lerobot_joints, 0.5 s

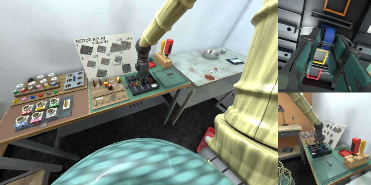R joints 152 11 16 118 -27 -41 112, 640 -159 44, 0 -1 -100, -99 -15 0, 25. Torso joints 435. Camera 127 -18 482, 66 -15 -74, -22 -98 0
{"j1.pos": 152.2, "j2.pos": 10.9, "j3.pos": 15.7, "j4.pos": 117.6, "j5.pos": -26.7, "j6.pos": -40.7, "j7.pos": 111.5, "grip.pos": 22, "t1.pos": 435.0}

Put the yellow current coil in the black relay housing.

{"j1.pos": 153.5, "j2.pos": 11.7, "j3.pos": 16.3, "j4.pos": 117.3, "j5.pos": -26.8, "j6.pos": -42.7, "j7.pos": 111.6, "grip.pos": 22, "t1.pos": 434.4}
